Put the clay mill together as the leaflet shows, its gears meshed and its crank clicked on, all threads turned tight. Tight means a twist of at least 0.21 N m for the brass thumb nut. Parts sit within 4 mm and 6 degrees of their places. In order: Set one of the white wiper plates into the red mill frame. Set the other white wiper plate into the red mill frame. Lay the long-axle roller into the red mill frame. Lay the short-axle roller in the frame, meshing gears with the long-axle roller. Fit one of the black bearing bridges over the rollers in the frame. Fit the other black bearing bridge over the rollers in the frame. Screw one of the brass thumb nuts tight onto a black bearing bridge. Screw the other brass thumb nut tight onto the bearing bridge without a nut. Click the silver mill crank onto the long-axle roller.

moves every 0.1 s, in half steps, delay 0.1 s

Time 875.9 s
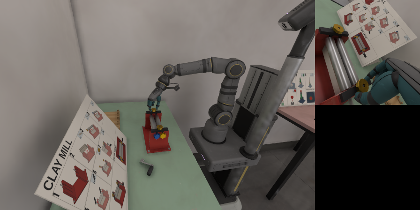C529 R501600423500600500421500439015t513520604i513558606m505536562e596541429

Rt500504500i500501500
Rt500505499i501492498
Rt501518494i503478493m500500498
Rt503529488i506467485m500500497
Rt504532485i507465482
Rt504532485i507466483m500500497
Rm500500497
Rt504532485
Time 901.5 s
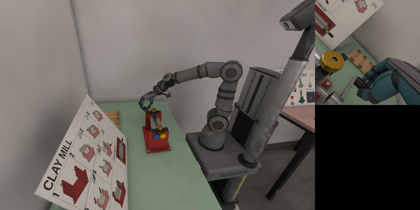C529 R489608438483598494403482482013t513526604i518551605m503552605e587541415

R500500488
R501500491
hold
hold
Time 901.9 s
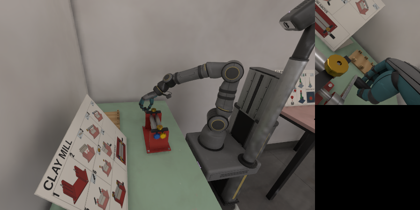C529 R489609436483598494403482482013t512526604i518551605m503552605e588541415

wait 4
R499500502
hold
hold
hold
R501498494t503521492i499487495m501492497
R504498490t503523491i499486494m501491496
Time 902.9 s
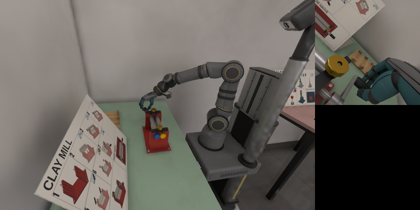C529 R489609436483598494403482482013t512526604i518551605m503552605e588541415

R504498486i499485494
R506500487
R504500486
R506500487
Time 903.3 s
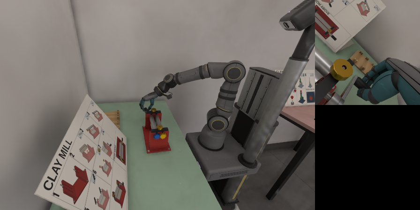C529 R490608434483598495403482482013t512526604i517551605m503552605e590541414

hold
hold
R501500494
R500500500
R498500503
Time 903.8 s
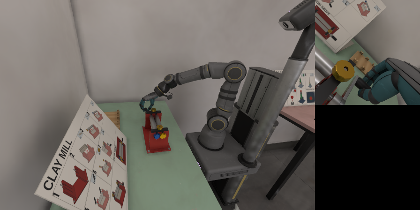C529 R490608434483598495403482482013t511527604i516551605m503552605e591541414

R498500508
R495500511
R494500513
hold
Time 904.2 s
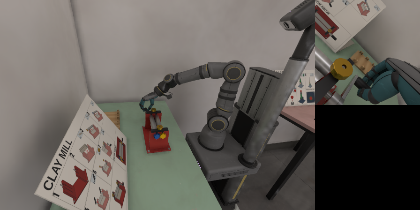C529 R490609435483598494403482482013t512527604i517551605m503552605e589541414

hold
R497500505500500500500
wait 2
Rt502518494i500489496m500493498
Rt501506498i500496499m500498499
Rt500499500i500501500m500501500
Rt500499500i500501500
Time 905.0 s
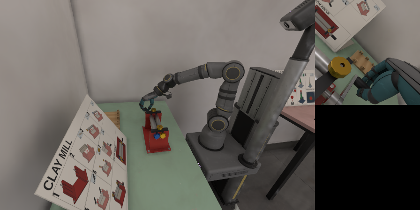C529 R489609435483598494403482481013t513526604i517551605m504552605e588541415

Rt499499500i500502500m500502500
Rt499498500i500502500m500503500
Rt499495500i500506500m500506500
Rt500493500i500508500m500508500
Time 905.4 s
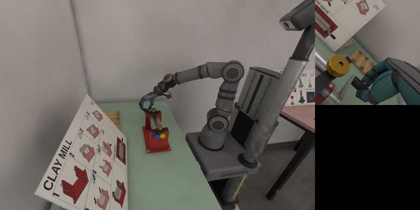C529 R489609436483598494403482482018t513524604i517553605m504554605e588541415

hold
Ri501504500
Rt500499500
hold
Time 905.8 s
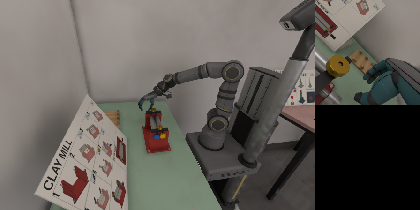C529 R489609436483598494403482482032t513517604i517561605m503561605e588541415

R499496502
R498482503
R498462508
R496442510
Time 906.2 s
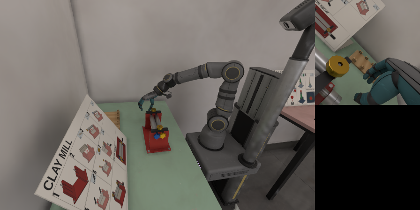C529 R489608436483598494403482482032t513517604i518561605m503562605e588541415

R497428512
R503420514
R510418514t500497500i500503500m500503500
R525418513t500492500i500508500m500508500
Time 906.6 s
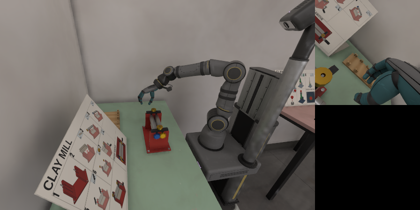C529 R489597438483598494403482482032t513517604i518562605m503562605e590541414

R538420511t500487500i500513500m500513500
R545428511t500483500i500517500m500516500
R543438510t500481500i500518500m500518500
R530460509t500484499m500516500
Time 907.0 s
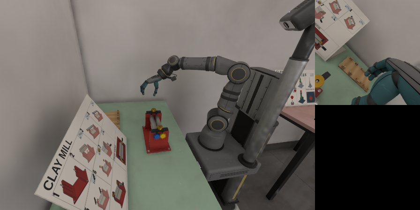C529 R494584440483598494403482482056t513505605i518574606m503574606e595542412

R514480504i500508498
hold
hold
Ri500503499
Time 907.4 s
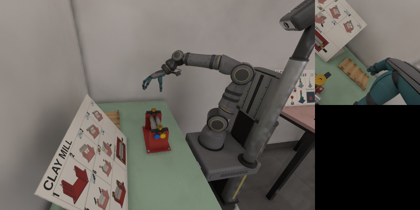C529 R498578441483598494403482482081t513490603i518586605m503589606e598542411

hold
hold
hold
hold
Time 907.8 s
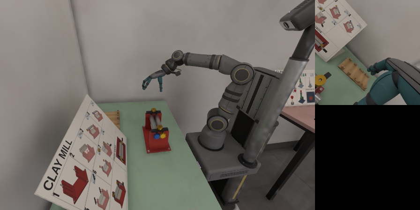C529 R498578441483598494403482482081t513490603i518588605m503590606e598542411

hold
hold
hold
hold
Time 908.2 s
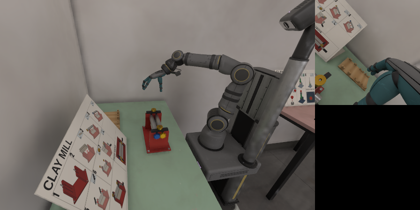C529 R498578441483598494403482482081t513490603i518588605m503590606e598542411

hold
hold
hold
hold
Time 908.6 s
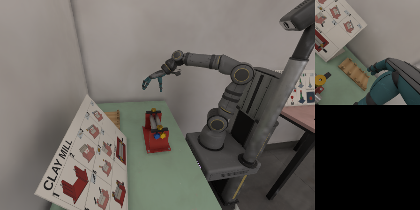C529 R498578441483598494403482482081t513490603i518588605m503590606e598542411

done
